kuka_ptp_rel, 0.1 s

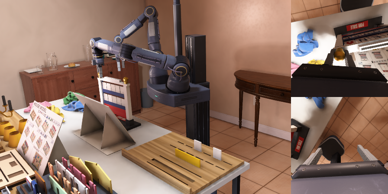R joints 3 -6 -30 120 -24 56 10, 269 -412 297, 0 0 -100, -52 -85 0, 110. L joints -24 78 63 47 110 -97 -111, 487 -188 312, 0 -1 -100, -5 100 -1, 30. Torso joints 587. Base. Camera 865 1778 737, -32 -90 -29, -93 35 -7

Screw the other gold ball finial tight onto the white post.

L: GRIP(46.3)
